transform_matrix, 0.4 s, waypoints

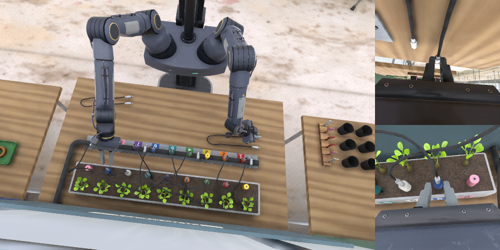R 730 -286 956, 72 -1 -69, -1 -100 0, 24. L 493 415 845, -8 70 -71, -99 -13 -2, 10. Base. Camera 891 38 1957, -35 1 -94, -10 99 5
right matrix: 0.693 -0.011 0.721 0.730 -0.007 -1.000 -0.009 -0.286 0.721 0.001 -0.693 0.956; gripper: 0.024
left matrix: 0.105 -0.991 -0.082 0.493 -0.706 -0.133 0.696 0.415 -0.701 -0.015 -0.713 0.845; gripper: 0.010
base: 0.000 0.000 0.000

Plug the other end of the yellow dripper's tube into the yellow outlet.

right matrix: 0.710 0.181 0.680 0.609 0.128 -0.984 0.127 -0.250 0.692 -0.003 -0.722 1.013
left matrix: 0.342 -0.937 0.074 0.468 -0.855 -0.278 0.437 0.393 -0.389 -0.213 -0.897 0.984; gripper: 0.000
